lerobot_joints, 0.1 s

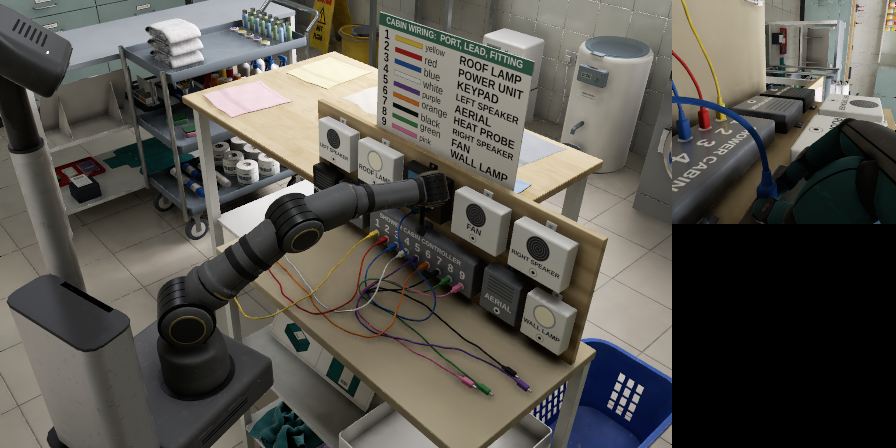R joints 42 47 23 57 -142 -63 39, 634 -167 214, 67 -7 -74, 10 100 0, 0, tips 17 32 103, 14 50 105, 5 38 53. Torso joints 573. Base. Camera -546 -762 1054, 68 48 -56, 57 -82 -1
{"j1.pos": 42.3, "j2.pos": 47.3, "j3.pos": 23.4, "j4.pos": 57.0, "j5.pos": -142.3, "j6.pos": -63.3, "j7.pos": 39.0, "grip.pos": 0, "thumb_x.pos": 16.9, "thumb_y.pos": 32.2, "thumb_z.pos": 103.3, "index_x.pos": 14.2, "index_y.pos": 49.7, "index_z.pos": 105.1, "middle_x.pos": 5.4, "middle_y.pos": 38.1, "middle_z.pos": 52.9, "t1.pos": 573.1, "forward.pos": 0.0, "left.pos": 0.0, "turn_left.pos": 0.0}

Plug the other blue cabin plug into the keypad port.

{"j1.pos": 43.2, "j2.pos": 45.7, "j3.pos": 23.8, "j4.pos": 60.0, "j5.pos": -141.4, "j6.pos": -61.9, "j7.pos": 37.8, "grip.pos": 0, "thumb_x.pos": 15.9, "thumb_y.pos": 32.2, "thumb_z.pos": 103.3, "index_x.pos": 14.2, "index_y.pos": 48.7, "index_z.pos": 105.1, "middle_x.pos": 5.4, "middle_y.pos": 38.2, "middle_z.pos": 52.9, "t1.pos": 573.1, "forward.pos": 0.1, "left.pos": -0.1, "turn_left.pos": 0.0}
